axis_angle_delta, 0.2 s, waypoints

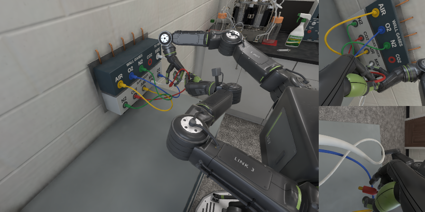R 516 -332 207, 18 54 -82, -88 -28 -37, 17, tips 15 25 124, 15 69 125, 6 44 74, -10 40 66, -22 39 60. L 420 -283 301, 46 -89 4, -80 -40 44, 0, tips 15 -43 125, 18 -53 126, 7 -45 63, -11 -43 56, -22 -42 51. Base. Camera 306 371 694, 28 -69 -66, -94 -35 -4

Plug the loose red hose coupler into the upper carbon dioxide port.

right position: -0.1 0.1 0.0; rotation: 0.76 -0.42 -0.50 0.1; gripper: 1.7; thumb: 0.0 0.0 0.0; index: 0.0 0.0 0.0; middle: 0.0 0.0 0.0; ring: 0.0 0.0 0.0; little: 0.1 0.0 -0.1
left position: 0.0 0.0 0.0; thumb: 0.2 -2.3 -0.9; index: 0.3 2.4 -1.1; middle: 0.0 0.1 0.1; ring: 0.0 0.0 0.0; little: 0.1 0.1 0.1
base: 0.0 0.0 0.0
